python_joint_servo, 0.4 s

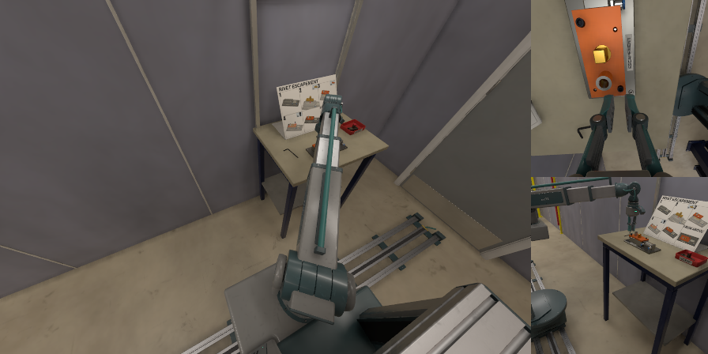R joints 40 98 118 118 0 -98 52, 575 -447 938, 0 -1 -100, -100 4 0, 15. Torso joints 573. Base. Camera 24 137 1558, 58 -27 -77, -43 -90 0
arm.servo_j([0.704, 1.718, 0.118, 0.118, -0.005, -1.715, 0.904])
arm.gripper.move(0.015)
torso.move(0.573)
base.move(0.000, 0.000, 0.000)

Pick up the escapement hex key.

arm.servo_j([0.644, 1.739, 0.120, 0.120, -0.005, -1.737, 0.216])
